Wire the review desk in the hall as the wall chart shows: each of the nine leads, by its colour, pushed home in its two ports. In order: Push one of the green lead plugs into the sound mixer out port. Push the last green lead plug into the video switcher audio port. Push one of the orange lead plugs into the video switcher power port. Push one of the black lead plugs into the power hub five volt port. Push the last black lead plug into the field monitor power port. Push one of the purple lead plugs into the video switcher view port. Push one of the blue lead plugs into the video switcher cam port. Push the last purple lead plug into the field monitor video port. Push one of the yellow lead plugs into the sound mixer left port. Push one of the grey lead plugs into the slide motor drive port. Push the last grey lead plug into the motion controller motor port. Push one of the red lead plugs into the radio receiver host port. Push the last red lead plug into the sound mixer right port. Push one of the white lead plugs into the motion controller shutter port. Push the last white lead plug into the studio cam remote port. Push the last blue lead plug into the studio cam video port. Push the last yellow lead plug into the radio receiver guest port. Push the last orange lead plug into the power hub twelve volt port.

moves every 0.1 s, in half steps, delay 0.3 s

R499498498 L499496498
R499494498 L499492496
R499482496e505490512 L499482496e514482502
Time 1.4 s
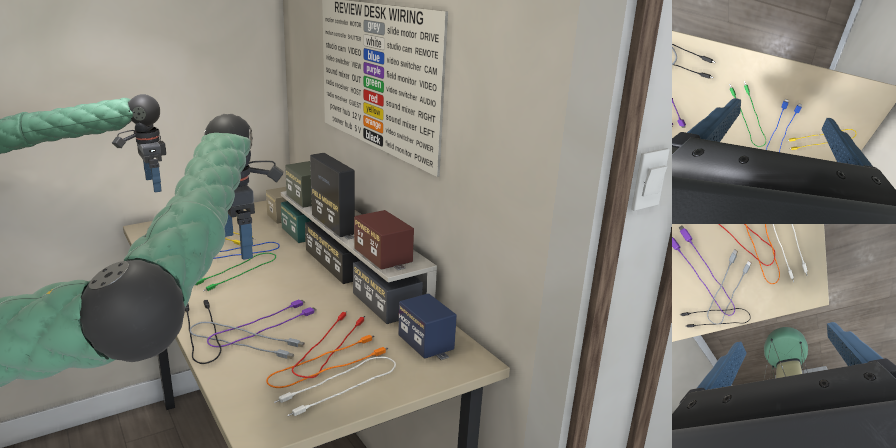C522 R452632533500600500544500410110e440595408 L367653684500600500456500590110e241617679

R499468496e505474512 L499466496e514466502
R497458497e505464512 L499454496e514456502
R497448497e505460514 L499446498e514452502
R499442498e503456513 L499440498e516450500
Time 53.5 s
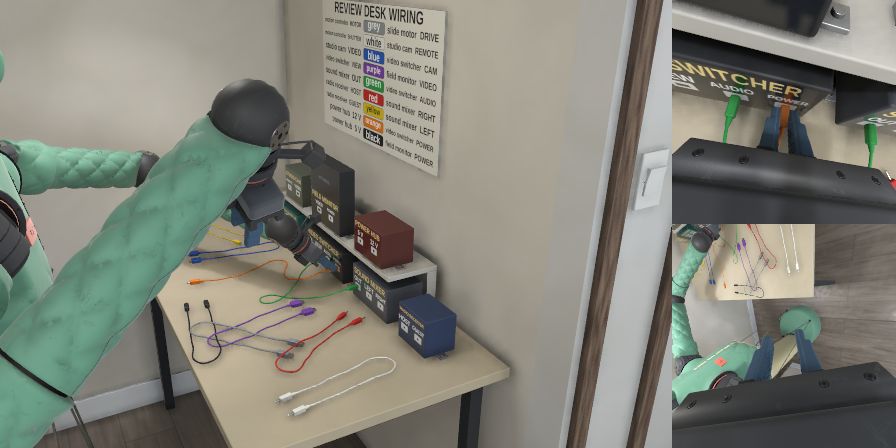C522 R470590451485585550551550431030e400614355 L496713668563571532545500411012e352648709

hold
L496496499501500498500
L494494498
L486486496
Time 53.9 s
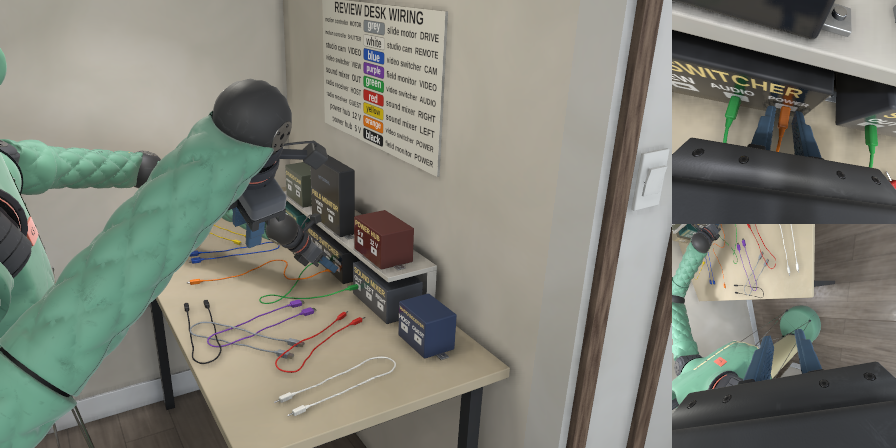C522 R470590451484585550551550431030e400614355 L497713669563571532545500411026e352648709

L474474489
L454458479500496500500
L434444470499492502500e482480514
L414436458497486505500e484474514
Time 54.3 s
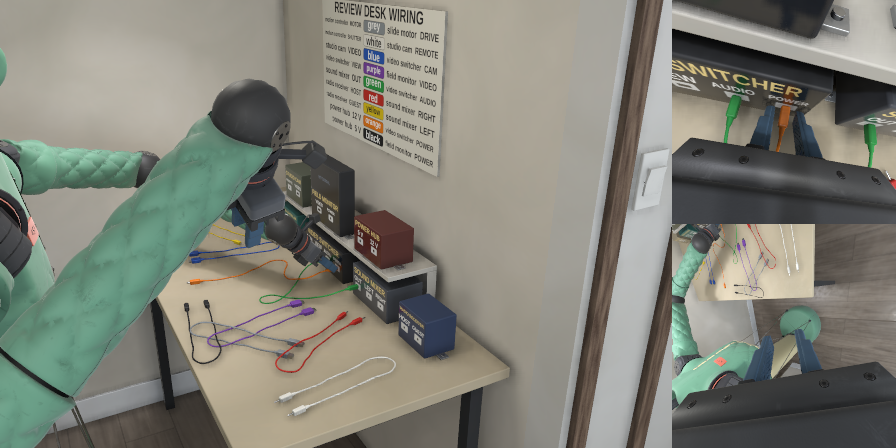C522 R470590451485585550551550431030e400614355 L495712668564570532545500411026e351648709

L397438450494476509500
L386456445493468511500
L379472441491462512500e503508497
L375486440491460512500e508516492
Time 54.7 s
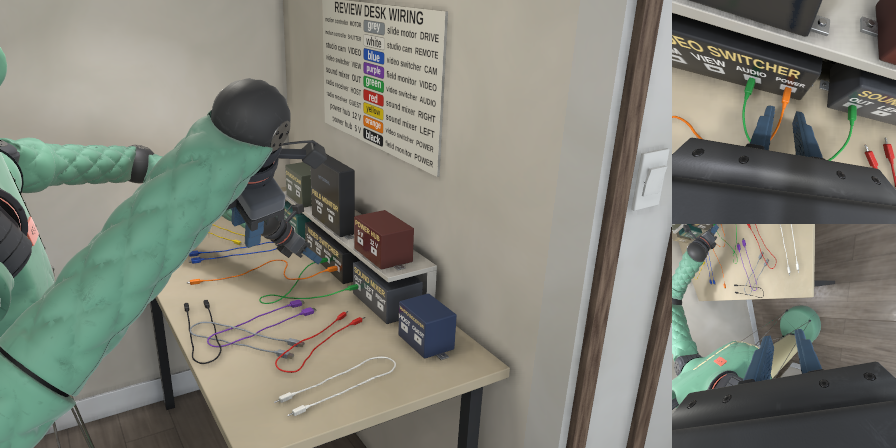C522 R470590451485585550551550431030e400614355 L482701662561571535551500414026e345644713

L374496437491458510500e509528488
L370504436494456507500e522508489
L372506437497456505500e541468494
L374514436497458503500e556448492
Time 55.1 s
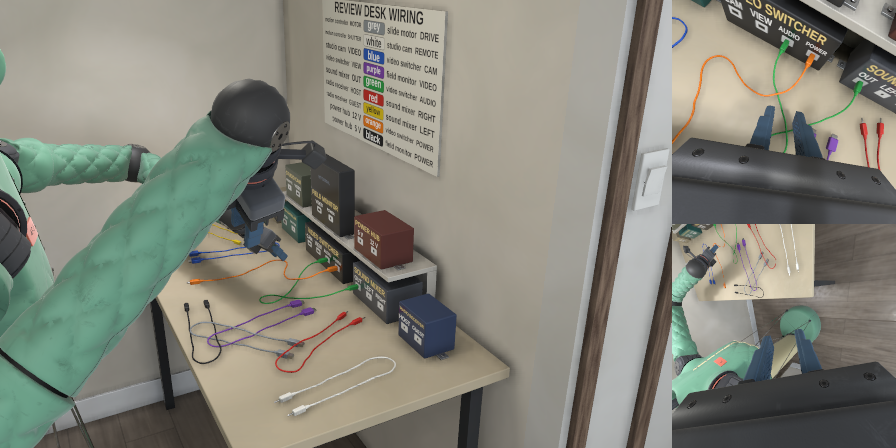C522 R470590451484585550551550431030e400614355 L457694649545578544571499430026e343645713

L380526439499460502500e564448486
L379538441501460502500e575454476
L383546442501460502500e583462466
L395548449502464501500e581476460
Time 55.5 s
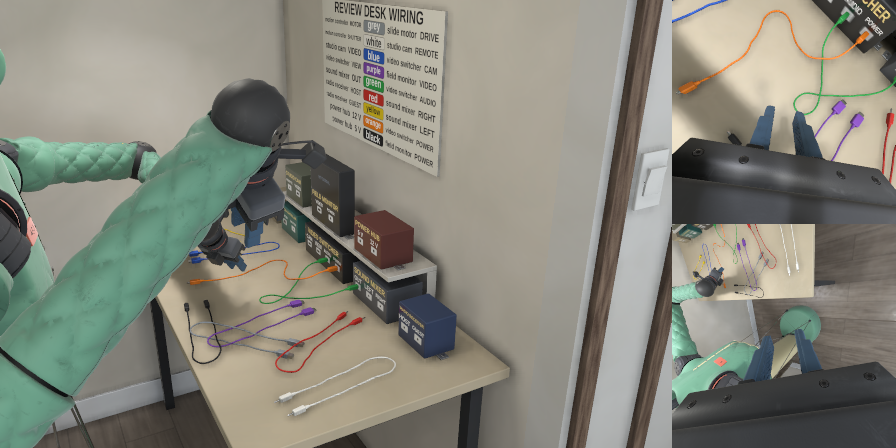C522 R470590451485585550551550431030e400614355 L429696634527581553590499456026e349640712

L408544457504468501500e559514464
L434532470503478503500e536528472
L458520480501486502500e527518478
L479508492e516504488
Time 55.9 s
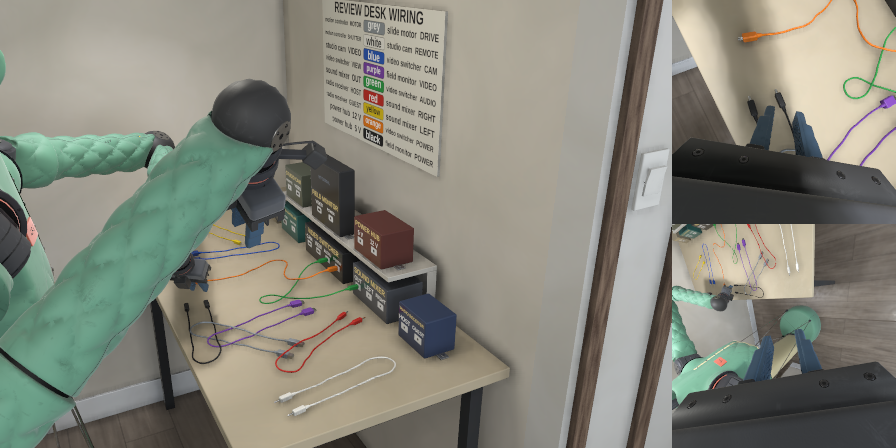C522 R470590451484585550551550431030e400614355 L405705622512580559598499482026e364632707

L490504497e508502494
hold
hold
hold
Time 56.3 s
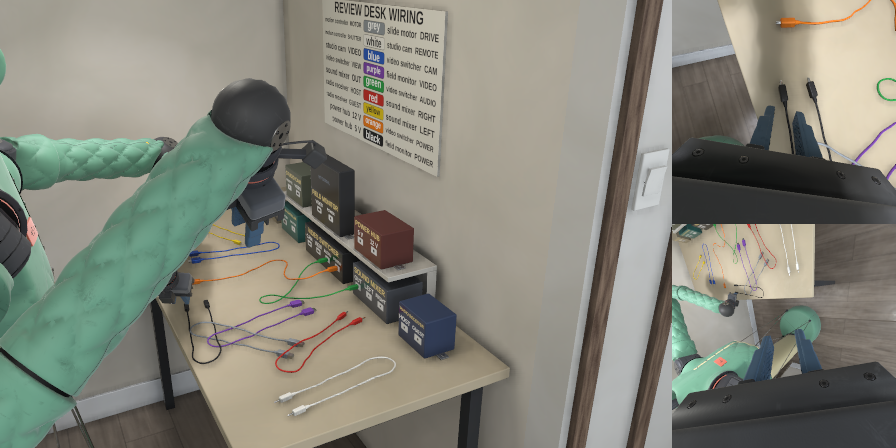C522 R470590451484585550551550431030e400614355 L396710617504579562600500493026e369636703

hold
L498498499
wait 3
L499508518506494500508e504494501
L500518537511488499500e503484503
L501530552515486500500e503482503
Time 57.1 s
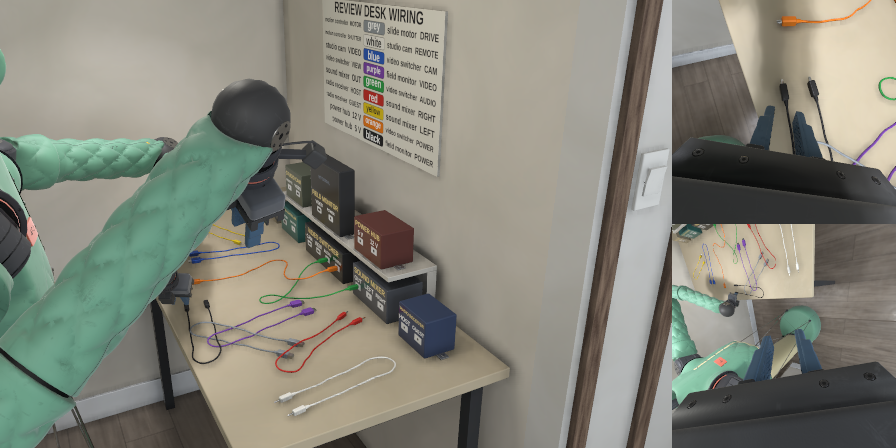C522 R470590451484585550551550431030e400614355 L396711617504579561600500494026e370636703

L502536556516486500500e504488501
L500530539511492499500e502496501
L497518518504496499478
L497512505
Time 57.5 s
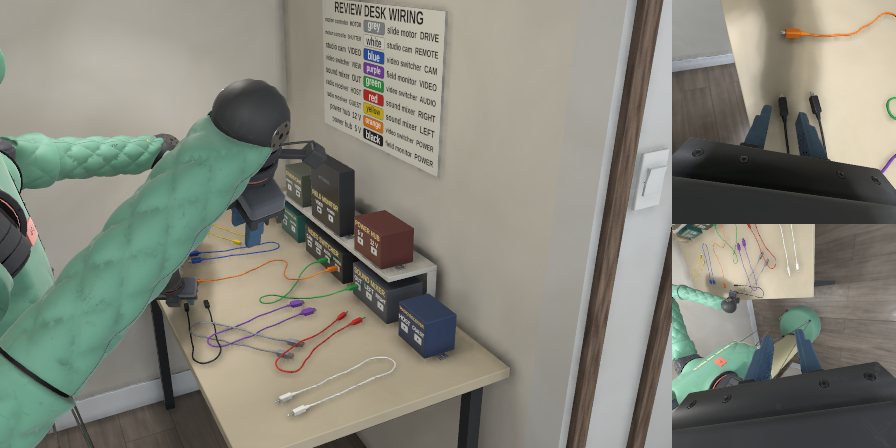C522 R470590451485585550551550431030e400614355 L396716626498573568600500502034e370634703

L498510501
L498506501
L498502501500500500494
L498500501500500500494
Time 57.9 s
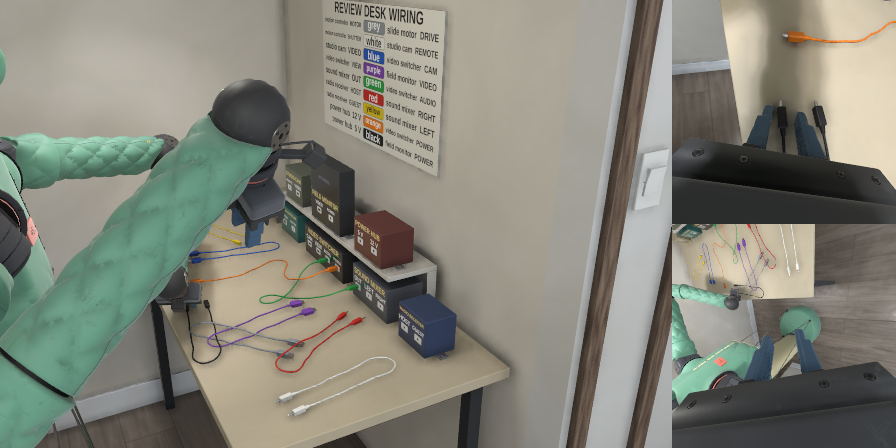C522 R470590451485585550551550431030e400614355 L396720629496571571600500505019e369634703

L498500501498500499494
hold
hold
hold
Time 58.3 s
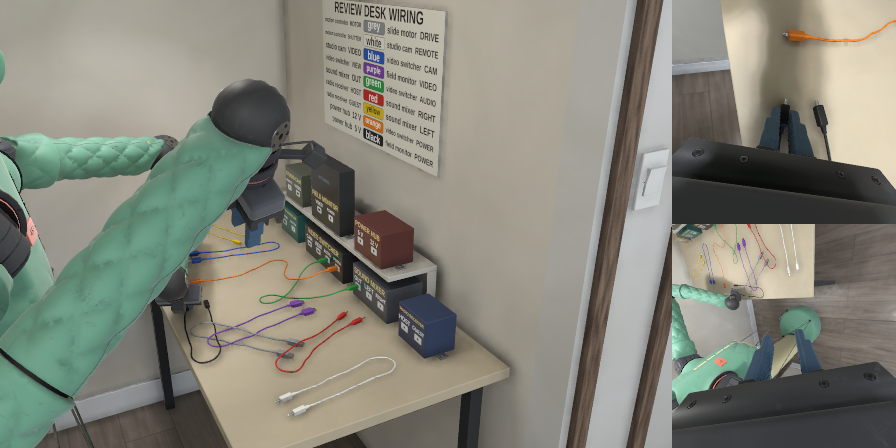C522 R470590451485585550551550431030e400614355 L396721629496570571600500505012e369635703

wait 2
L501486498
L503470495500502500500
L510446484498504499500e527456493
L518424472496506499500e541436484
L531404454496508499500e558424470
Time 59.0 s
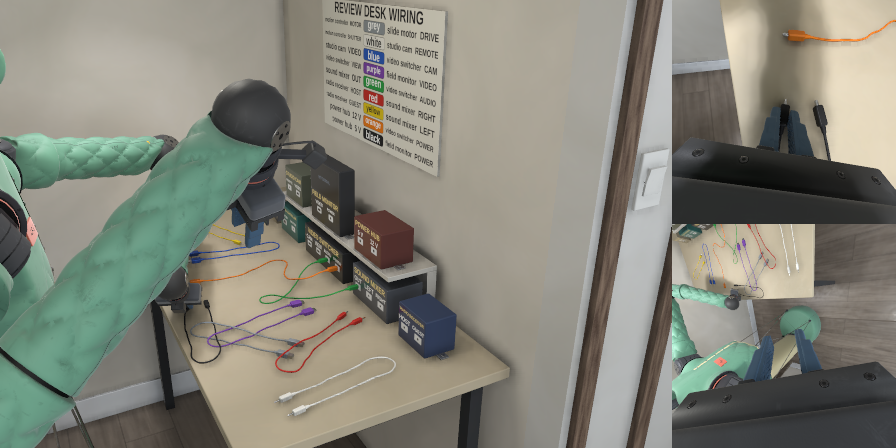C522 R470590451484585550551550431030e400614355 L396720629496571570600500505012e369634703

L538398442496510501500e565424459
L543396433496512501500e568420454
L543398433496512501500e565422451
L545396433496512501500e557426451
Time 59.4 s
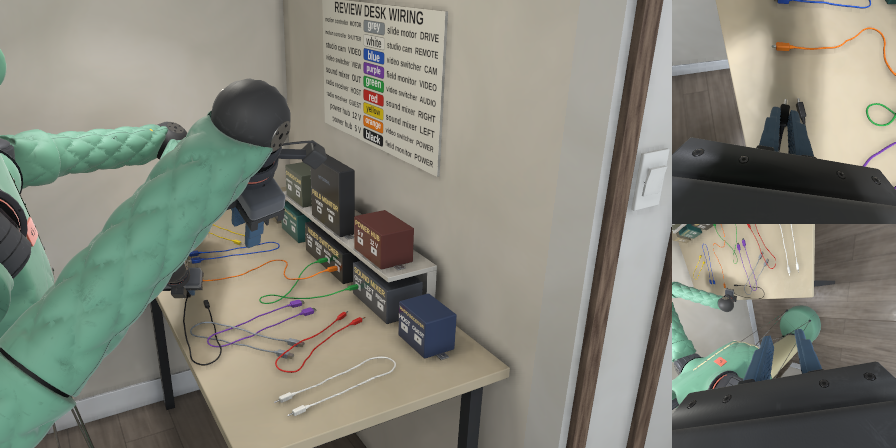C522 R470590451485585550551550431030e400614355 L401705623500572569600499501012e377622701

L545398433494512500500e548432451
L545398433494512500500e544430450
L545398433496512499500e543430447
L543400433496512501500e539434448
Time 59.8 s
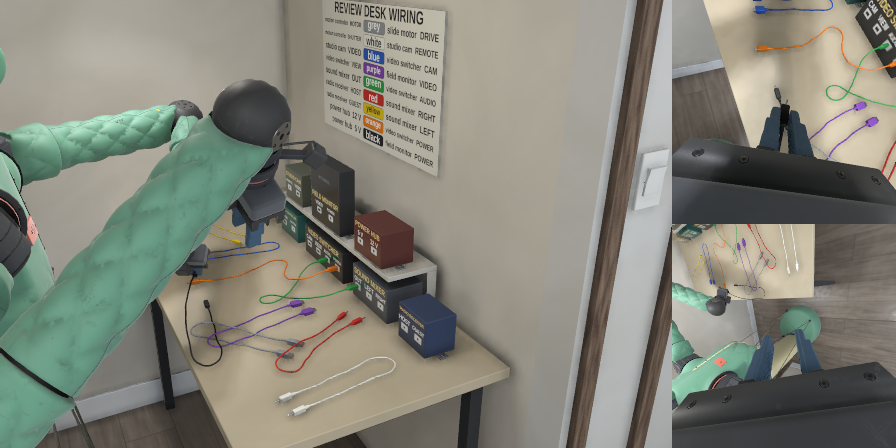C522 R470590451484585550551550431030e400614355 L411682608506575566600500491012e390605691

L542396435494512500500e530434450
L541394449496512499500e519434461
L538392465496512499500e506432470
L536384483498512499500e490424483
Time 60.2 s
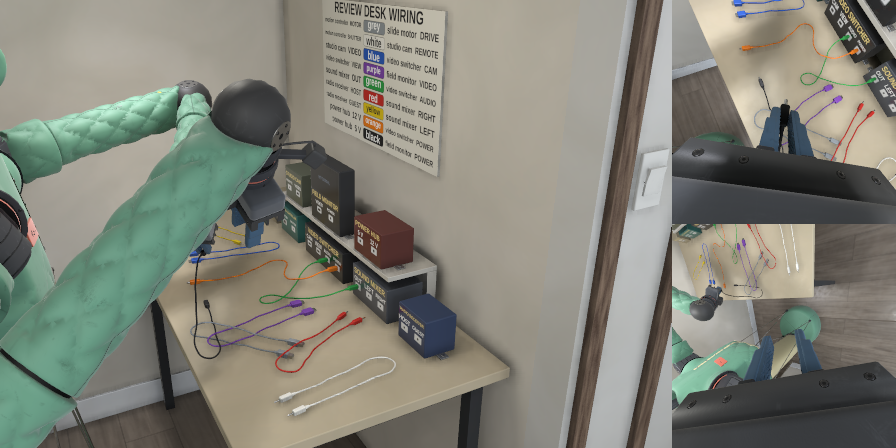C522 R470590451484585550551550431030e400614355 L422660593511577563598500482012e399589680

L535378495500512500500e480420490
L530376504500512500500e472424497
L531370508500512500500e467426499
L530372510500512500500e466430497
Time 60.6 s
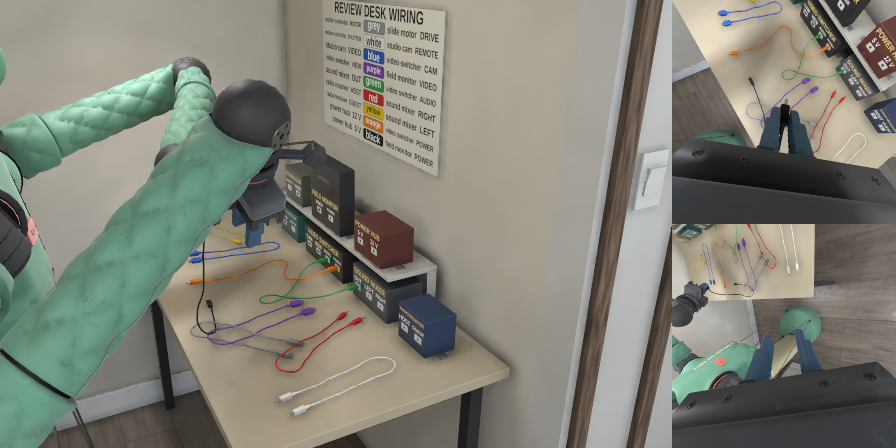C522 R470590451484585550551550431030e400614355 L431636584517579559596500473012e399572674

L531374508501512498500e463424492
L527390507501510498500e451402483
L523406508500510500500e439384471
L515428506e446402471
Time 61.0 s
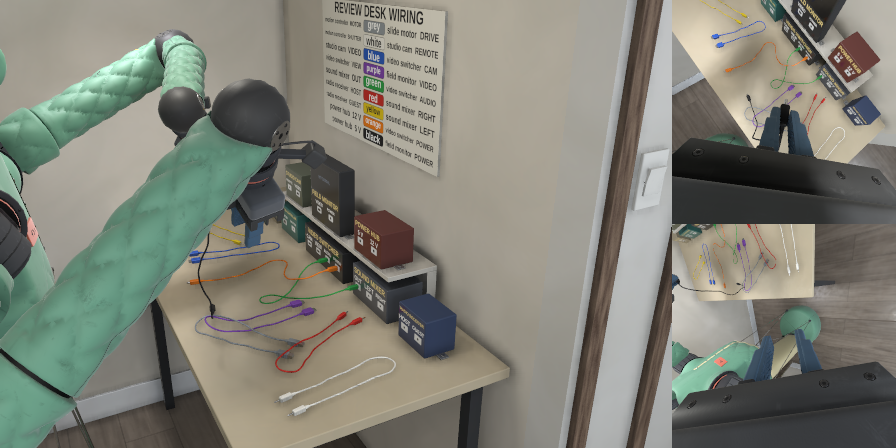C522 R470590451485585550551550431030e400614355 L439608585522579557593500464012e391555674

L505454503499504498500e464434474
L501478502e484468483
hold
hold
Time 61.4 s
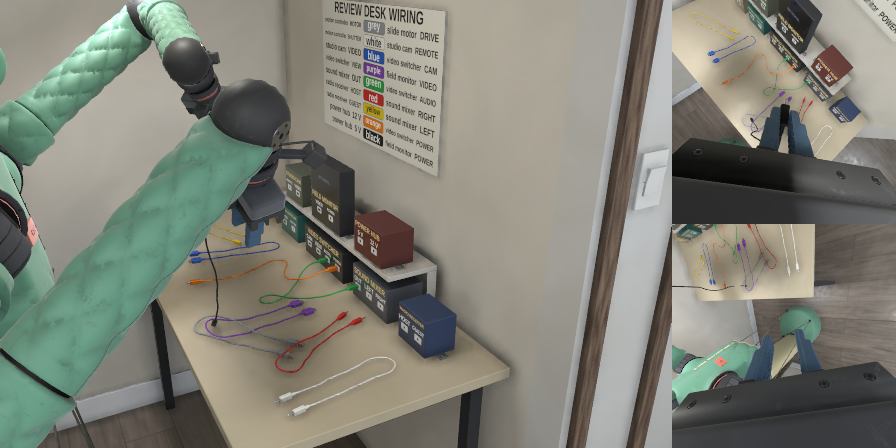C522 R470590451485585550551550431030e400614355 L444588586525579556591500458012e377532670

hold
hold
L494496498
L494494498
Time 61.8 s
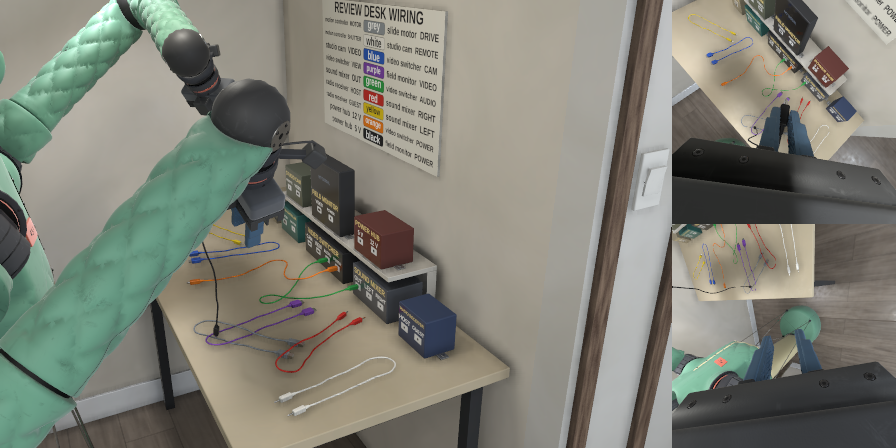C522 R470590451484585550551550431030e401614355 L445586587527579555590499457012e374528669

L494494498
hold
hold
L495498503
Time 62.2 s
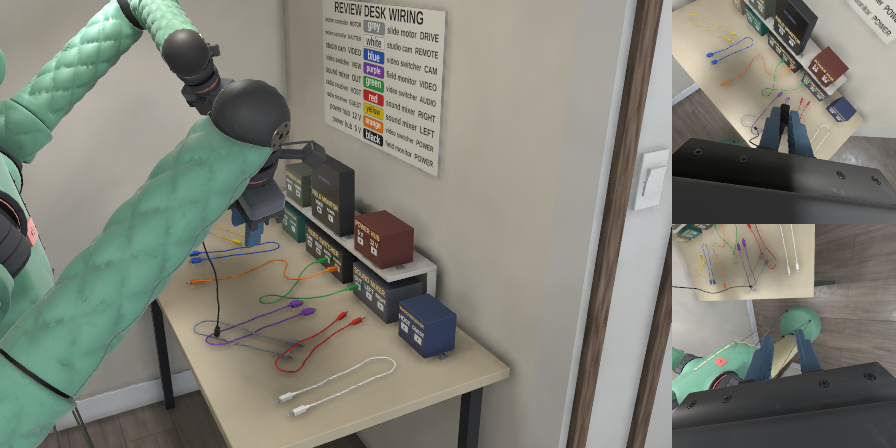C522 R470590451484585550551550431030e400614355 L445586586527579555590499457012e374527669

hold
hold
hold
hold
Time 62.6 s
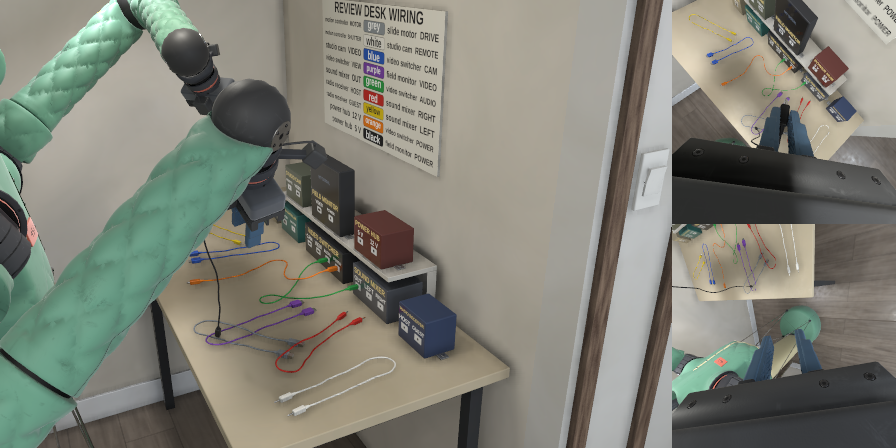C522 R470590451484585550551550431030e400614355 L445585586527579555590500457012e374527669

hold
hold
hold
hold
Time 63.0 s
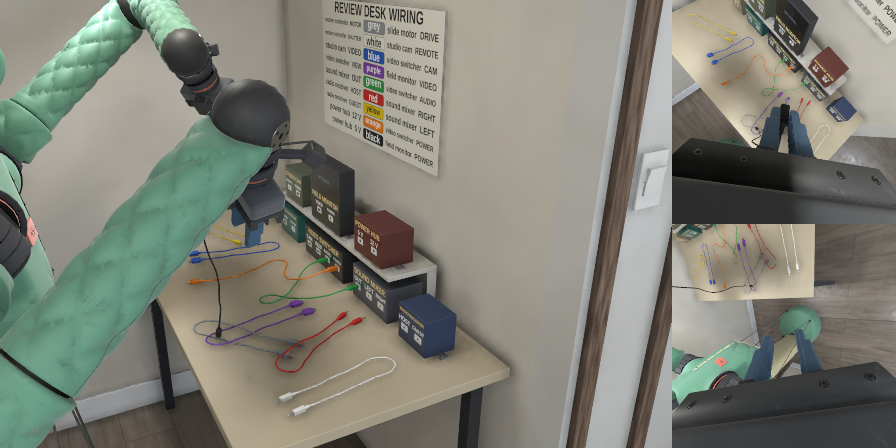C522 R470590451485585550551550431030e400614355 L444585586527579555590499457012e374527669

hold
hold
L496498515500502500500e491486495
L493500533502504501500e465468499
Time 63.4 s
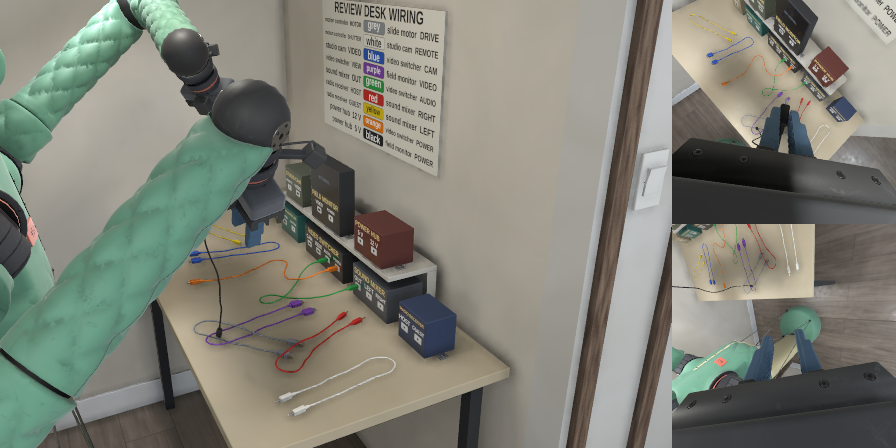C522 R470590451484585550551550431030e400614355 L444585586527579555590499457012e374527669

L488502559502506499500e437458510
L484506585502508499500e432484538
L482506607502510499500e434520569
L483510620502512499500e435542582
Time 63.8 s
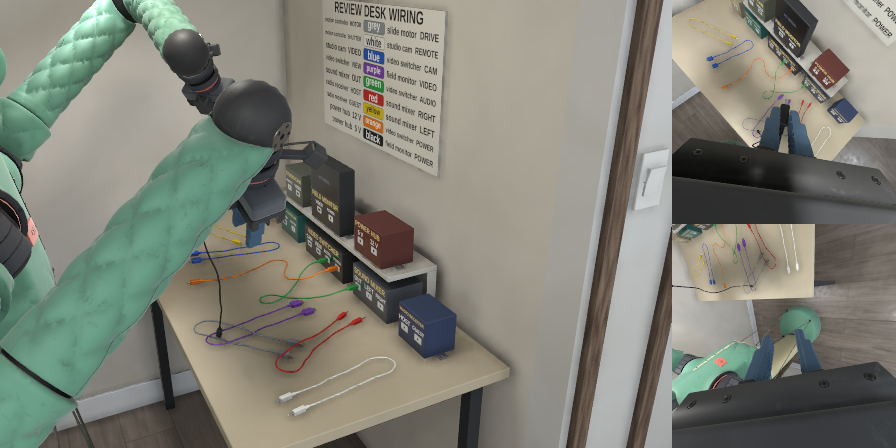C522 R470590451484585550551550431030e400614355 L444586591527579555590500455012e369523669

L485512626503512497500e428548584
L485510626503514497500e423552581
L483508620505514497500e420554574
L481508617505512497500e417560569
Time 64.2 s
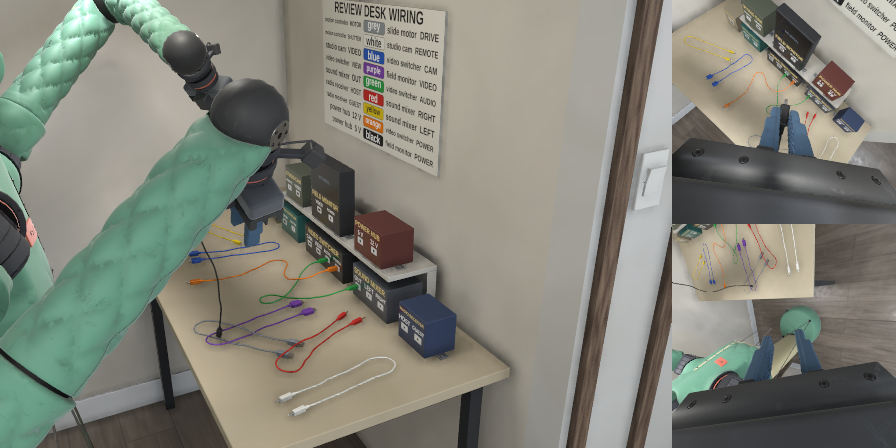C522 R470589451485585550551550431030e401614355 L441588615533577554585500448012e351525684

L481510619505512497500e417564565
L484512622505512497500
L496522602503512497500e443576551
L512536578503512497500
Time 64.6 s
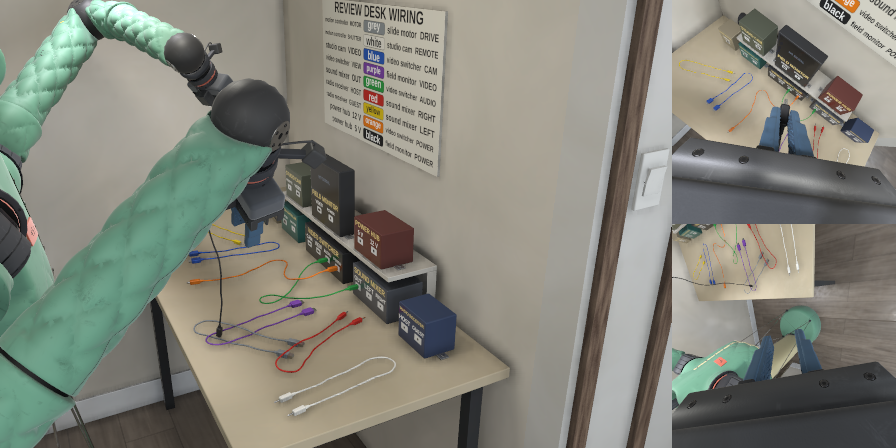C522 R470590451485585550551550431030e400614355 L438591642540575553580500440012e331537701

L537552541503514497500
L555564504502514499500
L569578481502512499500e574520495
L575582468501512498500e589516486
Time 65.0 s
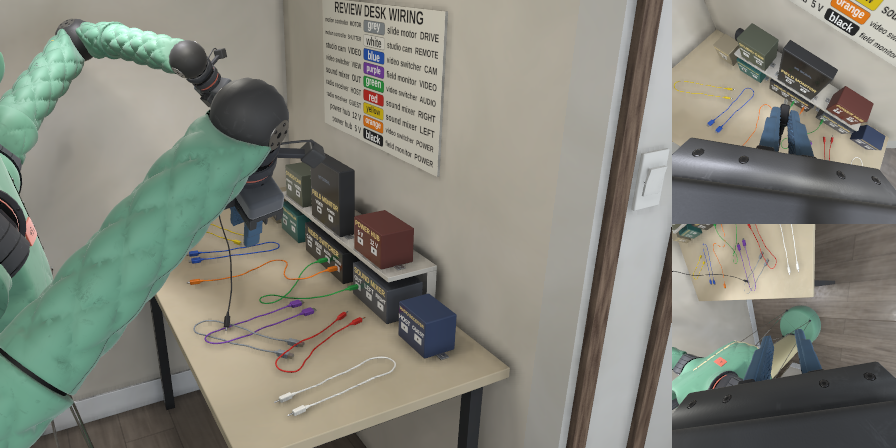C522 R469589451485585550551550431030e400614355 L439598662546573550574500432012e315553713

L578586463501514498500e593522485
L578588465501514498500e595530484
L576588464499514498500e596534480
L574586464499514496500e595538478
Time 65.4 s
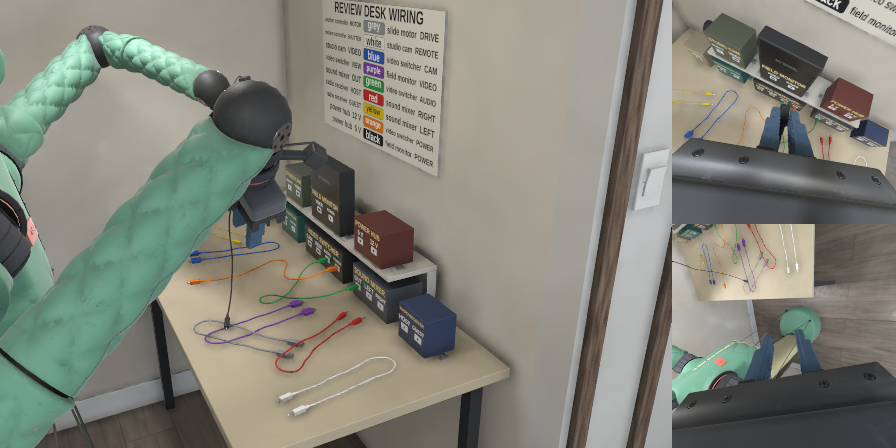C522 R470590451484585550551550431030e400614355 L455616658551572547567501426012e328558713

L571590457501514496500e598544474
L568590454501514498500e595546471
L570588454501514498500e591548468
L573588457501514498500e590552466
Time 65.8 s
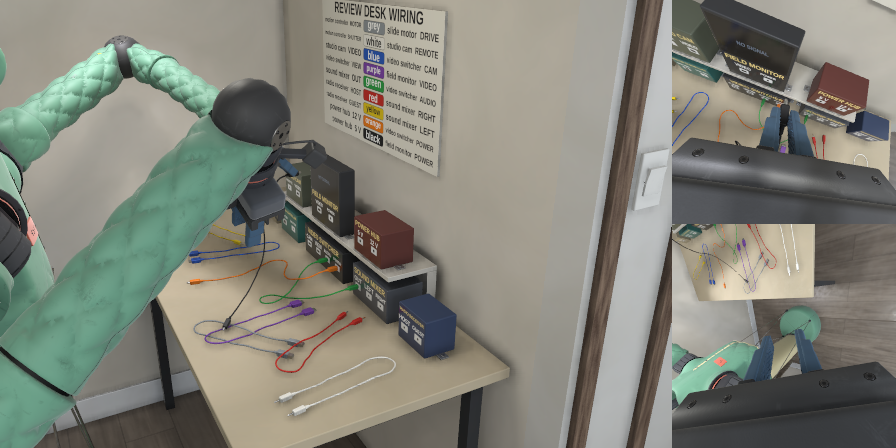C522 R470590451485585550551550431030e400614355 L473636650557571541559500419012e347564709

L575584466499512498500e586554463
L577578477499510498500e578554463
L570574486501508498500e572554463
L558566493501506498500e558552470
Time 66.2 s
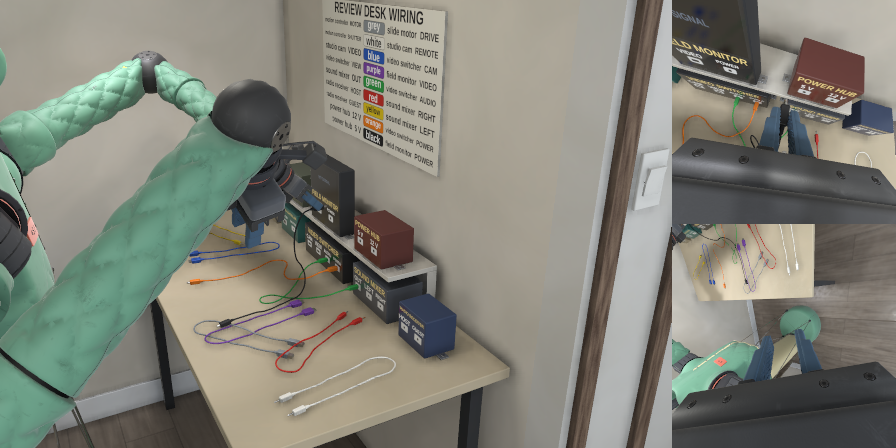C522 R470590451484585550551550431030e400614355 L489656641561571536550501414012e366574703

L539554500499504498500e544544476
L523544506e529536485
L512530507
L507518506
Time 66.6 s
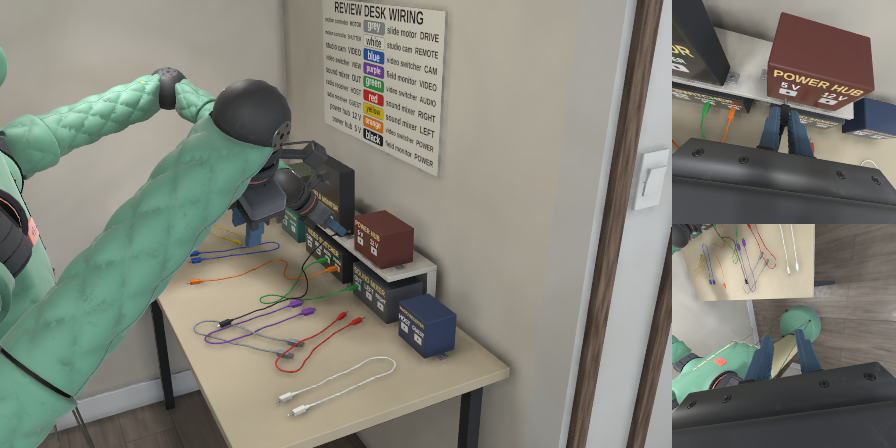C522 R470590451484585550551550431030e400614355 L504672638563570533545501411012e379584697

hold
hold
hold
hold
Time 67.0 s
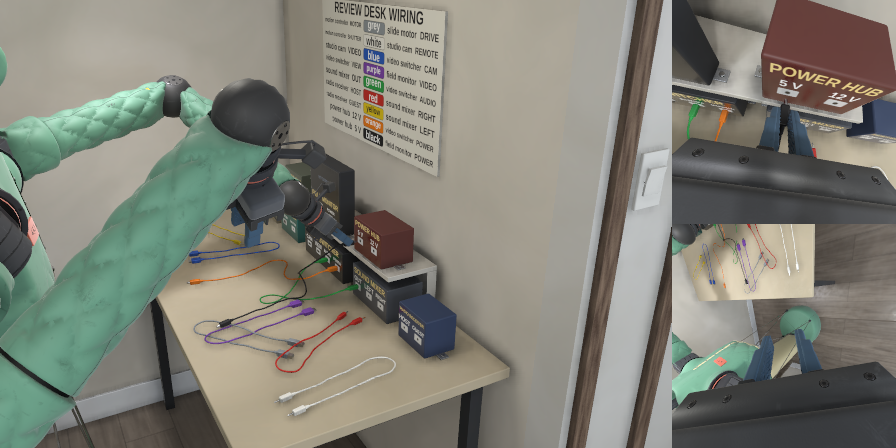C522 R470590451485585550551550431030e400614355 L507679639564570532545500411012e382590696

hold
L499498504
hold
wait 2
L501496502
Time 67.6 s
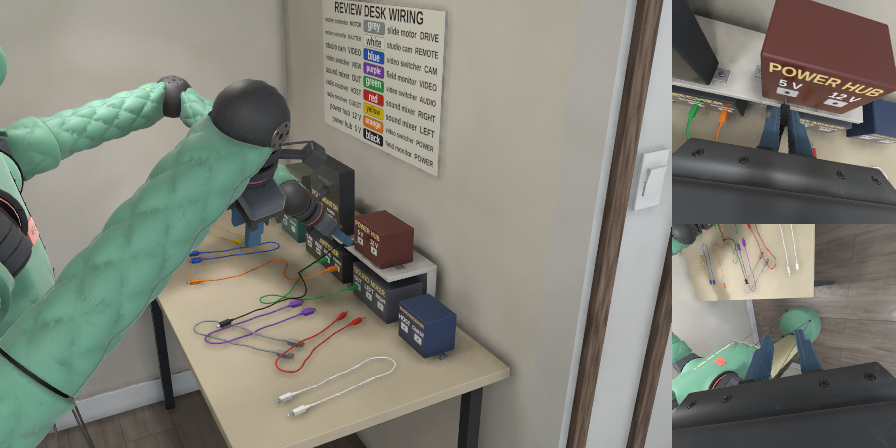C522 R470590451485585550551550431030e400614355 L508679639564570532545500411012e382590696

L511494507
L516494510
L520496511
L517496513
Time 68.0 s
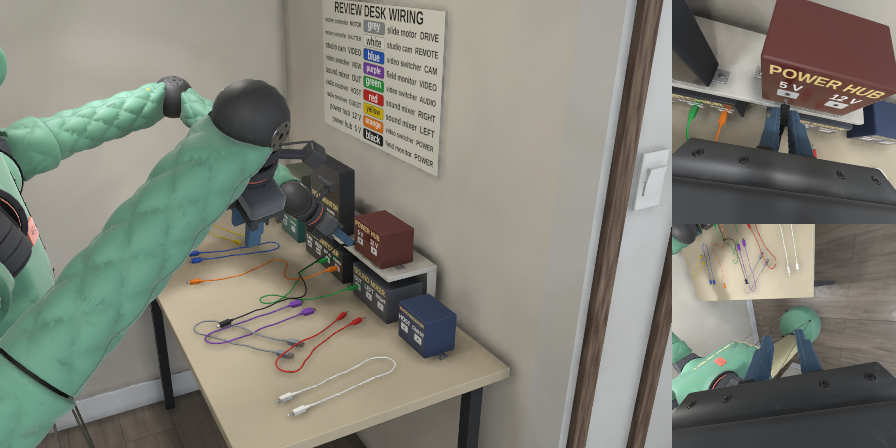C522 R470590451485585550551550431030e400614355 L509679640564570532545500411012e382590696

L515496512
L512496509
hold
L507496506
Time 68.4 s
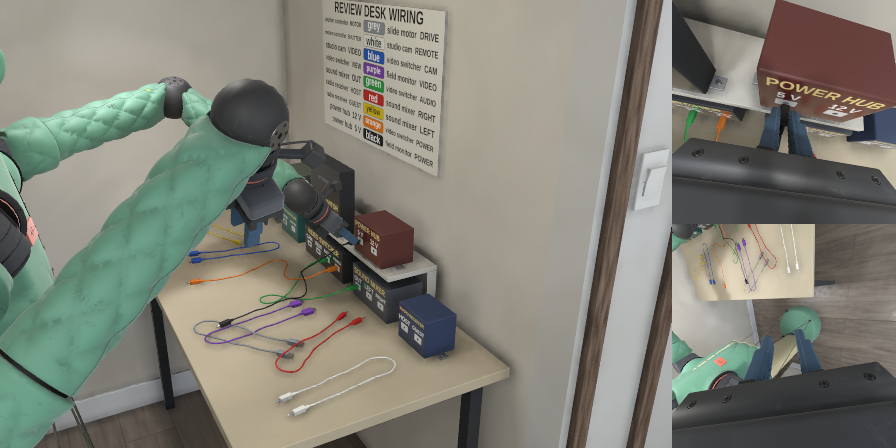C522 R469589451485585550552550431030e400614355 L511679641563571532545500411012e383591695

L508496508
hold
hold
hold
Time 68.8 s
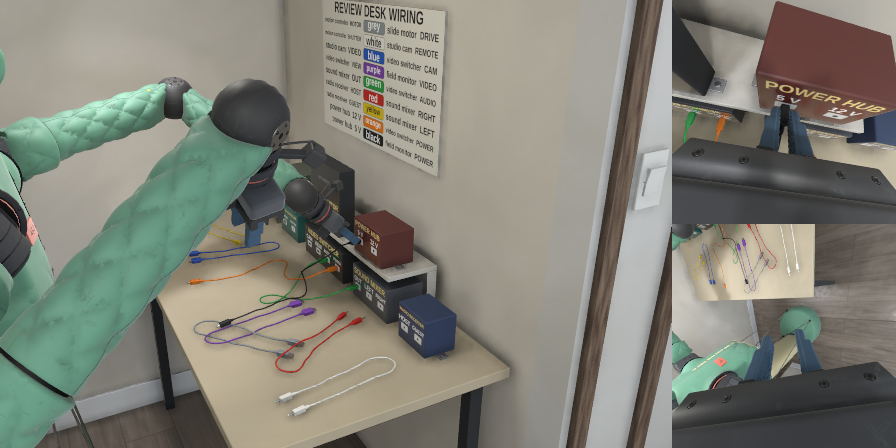C522 R470590451485585550551550431030e400614355 L512679642563571532545500411012e384591695

L499498502501500498500
L499496502501500496514
hold
hold
hold
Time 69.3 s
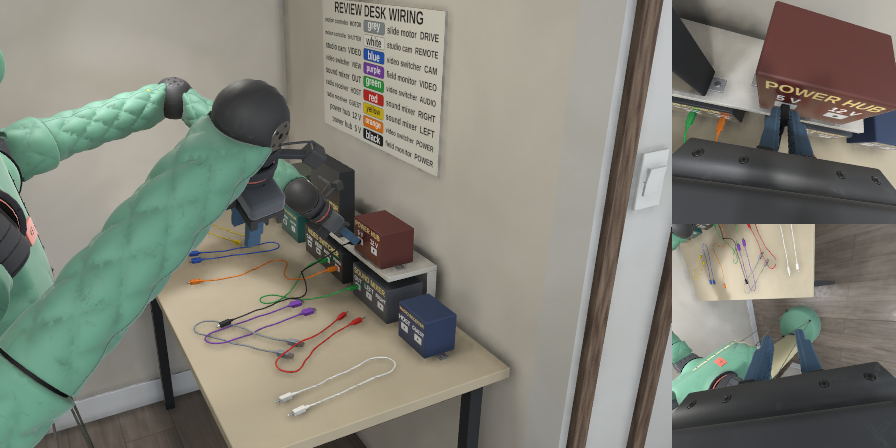C522 R470590451484585550551550431030e400614355 L512679642563571532545500411012e384591695

L496496501
L486488496
L475476491
L457466482500506500500e488478505
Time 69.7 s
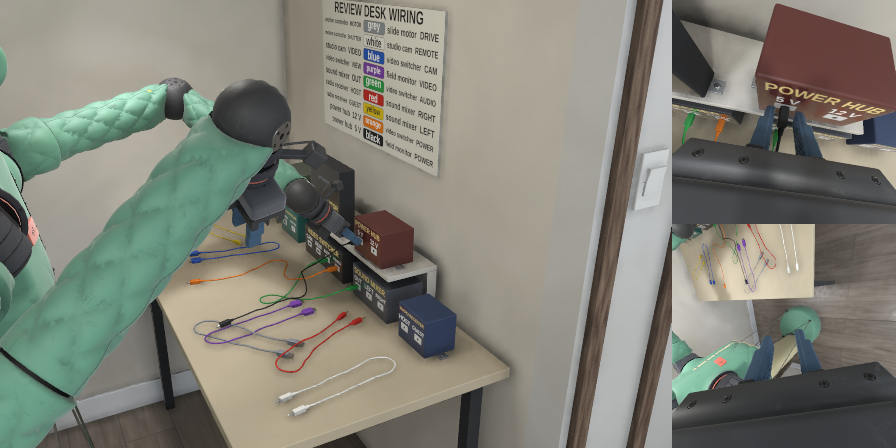C522 R470590451484585550551550431030e400614355 L513679642564570532545500411026e384591695

L443460472499512504500
L431468465498526508500
L427486464496540514500e455478527
L430508469495554517500e454480527
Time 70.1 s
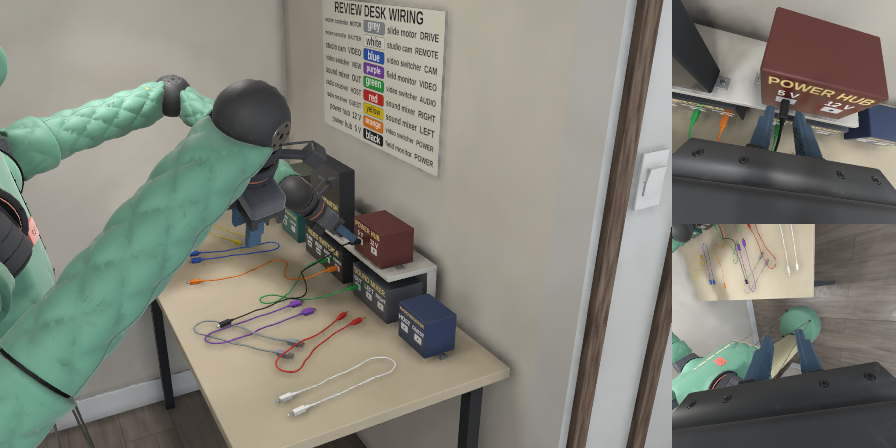C522 R470590451484585550551550431030e400614355 L508675640564570531544500410026e380588697

L439524471497564520500e461480521
L452534479499566520500e477476508
L461532483499566518500e493460494
L468528487502562515500e508460484
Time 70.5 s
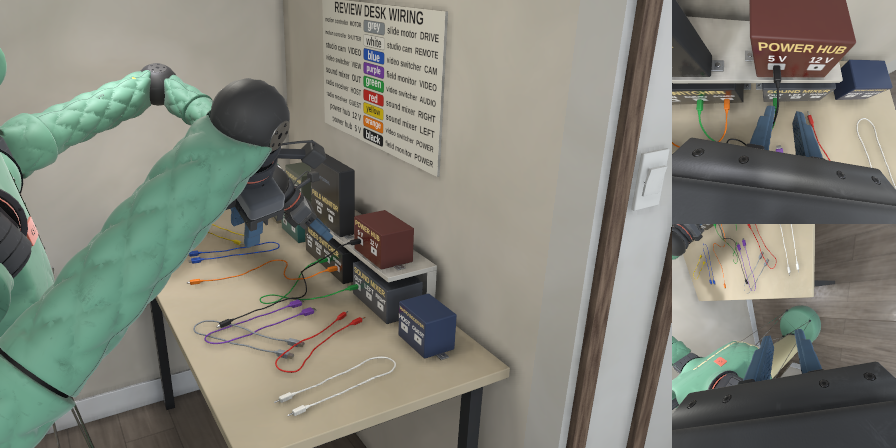C522 R470589451485585550551550431030e400614355 L493672632564576511516501401026e369582703

L472522490503558511500
L467522491503556511500e496540514
L459526491504558509500e483592533
L453530490503562505500e484594529
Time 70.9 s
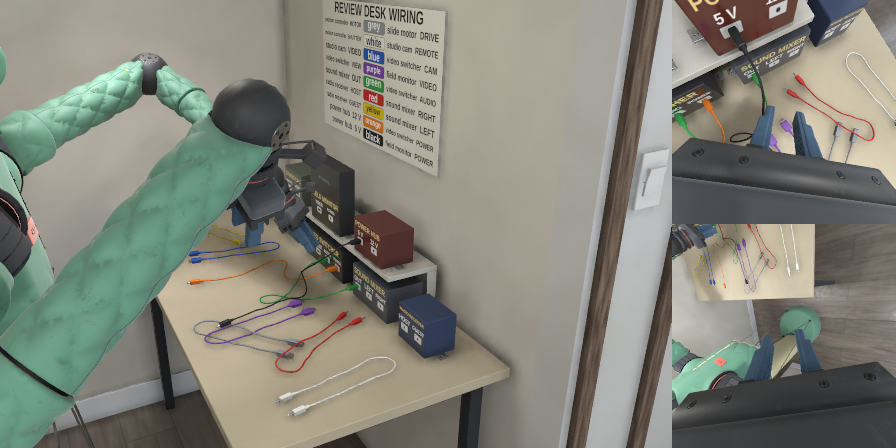C522 R470590451485585550551550431030e400614355 L484679628551584483468501405026e365574704

L449530489503568503500
L446528484501572502500
L445528481498574499500
L443528483496574499500
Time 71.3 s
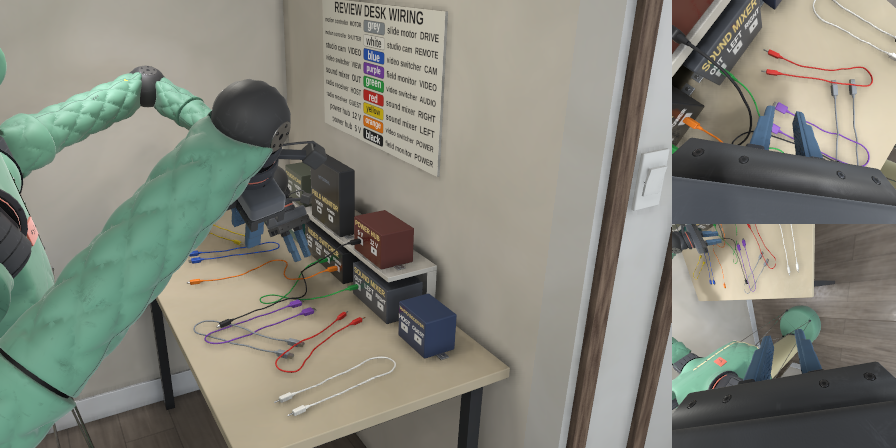C522 R470590451485585550551550431030e400614355 L476685625534588466430500428026e360587709

L442520485492572498500e504558501
L444516485488572499500e511554497
L442516486485574502500e519556491
L441516488484574504500e526548486
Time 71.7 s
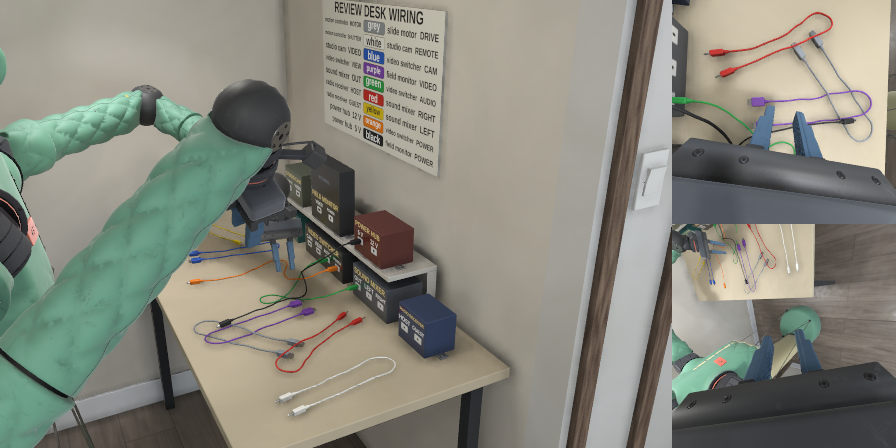C522 R470590451485585550551550431030e400614355 L464692621511588453403500476026e358601712

L443524489482572506500e537548479
L441534488481572509500e546550473
L446534492485564510500e549540470
L454534494487556511500
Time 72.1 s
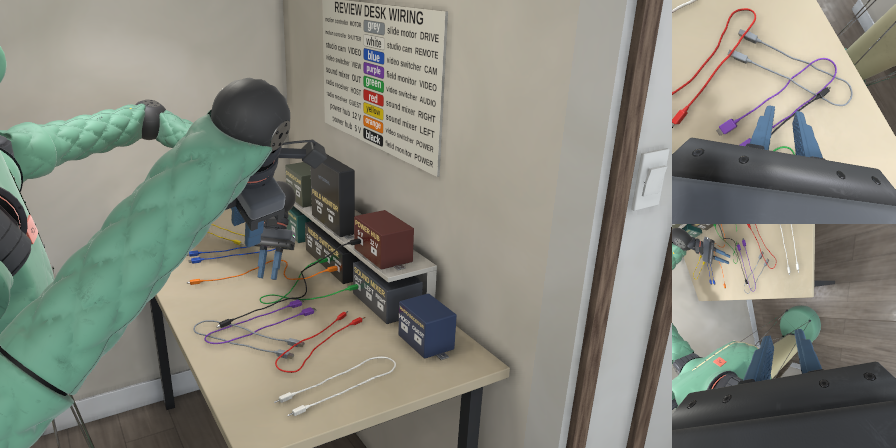C522 R470589451485585550551550431030e400614355 L454695619486583446403499524026e359611712

L468524498492542508500
L475518500496526507500
L485506500499514504500
hold
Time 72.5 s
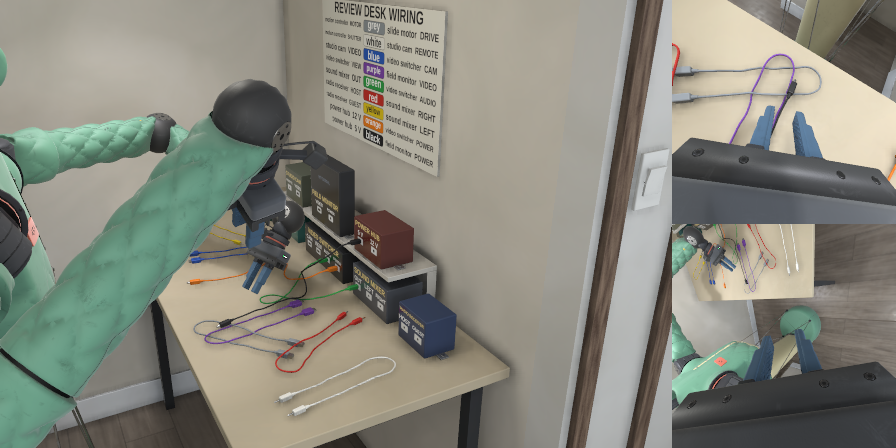C522 R470590451484585550551550431030e400614355 L441703616451573453430500572026e367620707

L498498501500500500500
hold
hold
hold
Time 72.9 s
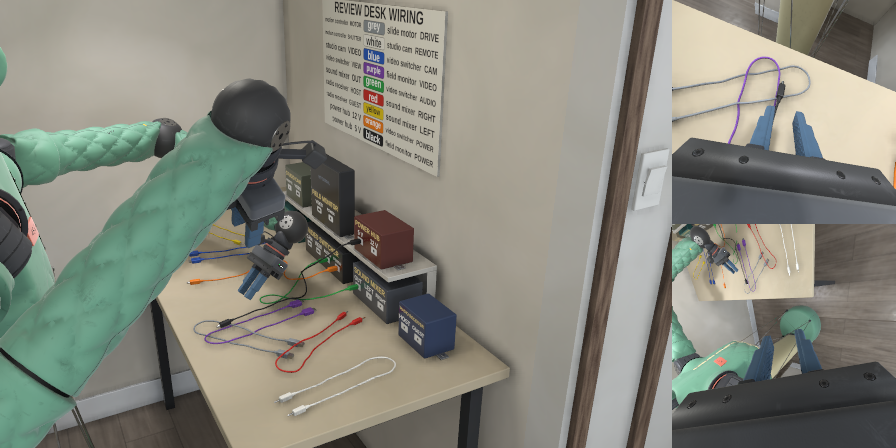C522 R470590451485585550551550431030e400614355 L438706616443571458441500580026e370622705

L496488499501492498500
L493478494503482495500
L490464489508466492500e467474522
L488456482511452490500e453468529
